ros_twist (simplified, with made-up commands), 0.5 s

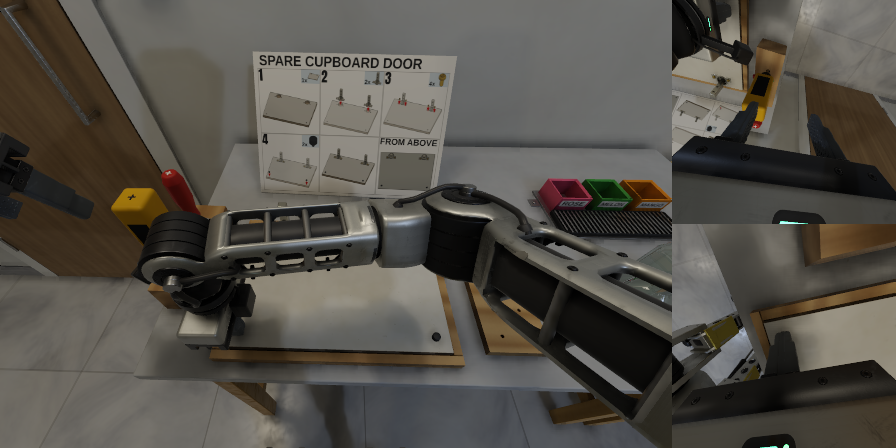R 276 154 885, 0 1 -100, 100 -1 0, 0. L 323 313 1105, 35 0 -94, 0 100 0, 70. Base. Head 0 50. Camera 115 -2 1323, 65 0 -76, 0 -100 0

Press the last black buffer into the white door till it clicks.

right_twist: {linear: {x: -0.001, y: 0.000, z: 0.029}, angular: {x: 0.00, y: 0.00, z: 0.00}}
right_gripper: {position: 0.000}
left_twist: {linear: {x: 0.000, y: 0.000, z: 0.000}, angular: {x: 0.00, y: 0.00, z: 0.00}}
left_gripper: {position: 0.070}
cmd_vel: {linear: {x: 0.000, y: 0.000}, angular: {z: 0.000}}
head: {pan: 0.00, tilt: 0.00}
